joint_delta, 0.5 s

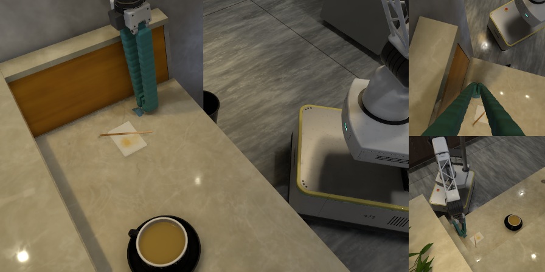R joints -26 30 83 0 67 -28, 857 384 836, 0 0 -100, -80 59 0, 0. Torso joints 187. Camera 557 1057 1570, 12 -61 -78, -98 -19 0

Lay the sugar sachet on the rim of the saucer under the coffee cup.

R487486487499528513500
